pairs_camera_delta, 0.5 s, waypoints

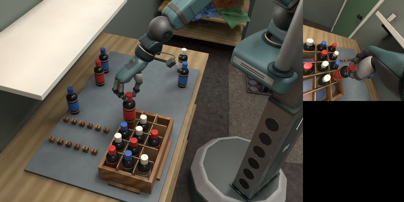R -73 -19 966, -4 72 69, -89 29 -35, 16, tips 15 31 124, 21 62 125, 4 62 125. Base. Camera 1690, 4 -73 -69

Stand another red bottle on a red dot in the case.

position x=-1 y=+20 z=+20 rotation rx=-1.0 ry=+1.3 rz=+0.7 grip=-15 thumb thumb_x=+1 thumb_y=+7 thumb_z=-2 index index_x=+0 index_y=-5 index_z=-2 middle middle_x=+0 middle_y=-2 middle_z=-1 | base forward=+0 left=+0 turn_left=+0.0
